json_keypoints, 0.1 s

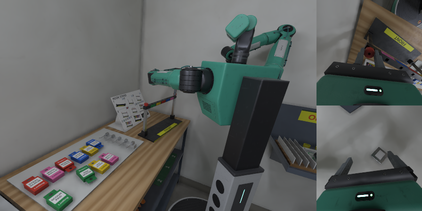R 361 -286 551, 25 -78 -58, 25 63 -74, 110. L 710 58 278, 0 -1 -100, -89 45 0, 30. Base. Camera -608 605 608, 91 -27 -31, -25 -96 9
{"right": {"points": [331.0, -193.2, 620.3, 344.8, -327.3, 599.1, 377.8, -245.7, 503.4]}, "left": {"points": [710.0, 58.7, 397.5, 687.9, 68.8, 277.4, 732.5, 46.6, 277.7]}, "base": [0.0, 0.0, 0.000]}

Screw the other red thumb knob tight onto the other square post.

{"right": {"points": [331.4, -192.9, 620.2, 345.2, -327.0, 599.1, 378.2, -245.6, 503.4]}, "left": {"points": [711.4, 58.7, 397.4, 696.8, 75.9, 277.3, 725.2, 39.6, 277.5]}}
